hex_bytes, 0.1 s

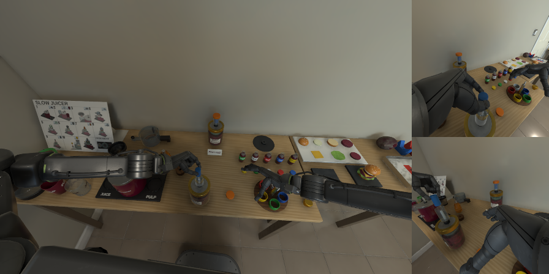R 162 539 242, -73 66 -16, -21 0 98, 81, tips 13 -21 98, 18 99 100, 4 100 99, -11 100 97, -24 97 79. L -30 487 271, 67 71 -22, -31 0 -95, 8, tips 13 -24 104, 13 -53 105, 5 -38 53, -8 -36 47, -18 -35 43. Camera 748, 0 75 66, 100 0 0

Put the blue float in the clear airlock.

8008008008008008000008008008008008008008008008008008008008008008007EA7F4818800800800FFF800800800800800800800800800800800800800800800
